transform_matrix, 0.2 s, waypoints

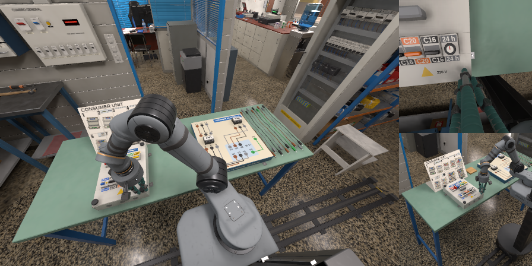R 335 334 76, 0 0 -100, 60 -80 0, 24. Base. Camera 15 145 737, 65 -21 -73, -30 -95 0
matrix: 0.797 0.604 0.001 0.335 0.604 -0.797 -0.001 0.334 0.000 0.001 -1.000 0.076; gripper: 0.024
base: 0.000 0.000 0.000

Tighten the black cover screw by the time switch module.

matrix: 0.984 0.176 0.007 0.336 0.176 -0.984 -0.006 0.333 0.006 0.007 -1.000 0.076; gripper: 0.011
